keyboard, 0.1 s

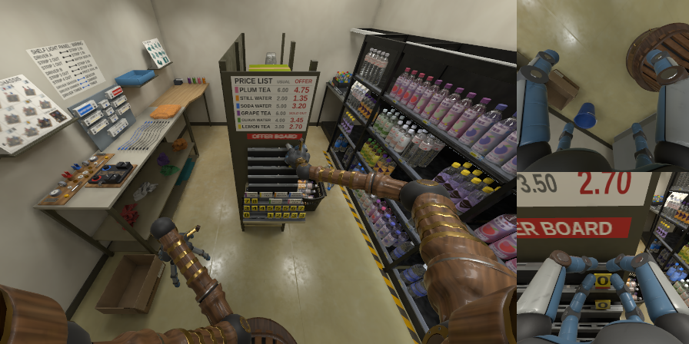R 218 632 869, -1 26 96, 70 69 -18, 35, tips 0 -26 175, 22 0 173, 5 28 176, -28 -5 176. L -356 874 324, 0 100 0, 100 0 0, 195, tips 0 110 179, 110 0 179, 0 -110 179, -110 0 179. Base. Head 0 43. Camera 973, 0 68 73, 100 0 0

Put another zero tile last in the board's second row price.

R> f3 x15
